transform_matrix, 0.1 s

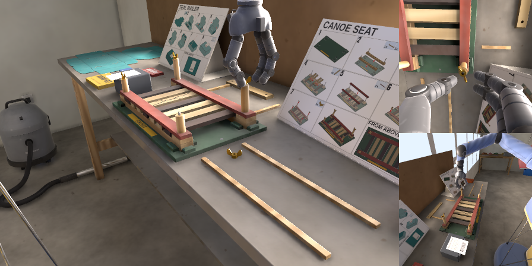R 790 -257 973, 0 0 -100, 100 -3 0, 35, tips 0 -30 177, 15 28 178, -15 28 178. Base. Camera 256 -957 1244, 42 80 -43, 86 -50 -8
matrix: 0.031 0.999 -0.004 0.790 1.000 -0.031 0.000 -0.257 0.000 -0.004 -1.000 0.973; gripper: 0.035; thumb: 0.000 -0.030 0.177; index: 0.015 0.028 0.178; middle: -0.015 0.028 0.178
base: 0.000 0.000 0.000

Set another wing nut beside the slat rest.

matrix: 0.189 0.982 -0.005 0.789 0.982 -0.189 0.001 -0.258 0.000 -0.006 -1.000 0.973; gripper: 0.025; thumb: 0.000 -0.025 0.177; index: 0.015 0.023 0.178; middle: -0.015 0.023 0.178
